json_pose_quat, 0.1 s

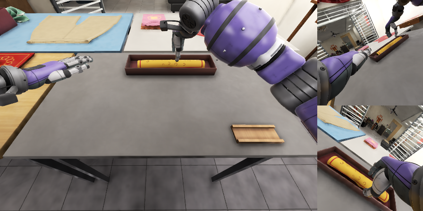R 684 -73 111, 11 1 -99, 99 6 11, 46, tips 15 16 124, 21 77 126, 4 78 125, -12 78 122. L 501 261 93, 26 -28 -92, -88 32 -35, 30, tips 56 -103 74, 27 -144 97, 4 -153 102, -17 -145 97. Base. Camera 191 0 390, 62 0 -79, 0 -100 0
{"right": {"position": [0.684, -0.073, 0.111], "rotation": [0.039, 0.686, 0.726, 0.041], "gripper": 0.046, "thumb": [0.015, 0.016, 0.124], "index": [0.021, 0.077, 0.126], "middle": [0.004, 0.078, 0.125], "ring": [-0.012, 0.078, 0.122]}, "left": {"position": [0.501, 0.261, 0.093], "rotation": [0.032, -0.551, 0.811, -0.193], "gripper": 0.030, "thumb": [0.056, -0.103, 0.074], "index": [0.027, -0.144, 0.097], "middle": [0.004, -0.153, 0.102], "ring": [-0.017, -0.145, 0.097]}, "base": [0.000, 0.000, 0.000]}

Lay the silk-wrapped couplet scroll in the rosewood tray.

{"right": {"position": [0.659, -0.081, 0.118], "rotation": [0.036, 0.686, 0.726, 0.039], "ring": [-0.012, 0.078, 0.121]}, "left": {"index": [0.027, -0.143, 0.097], "ring": [-0.017, -0.144, 0.098]}}
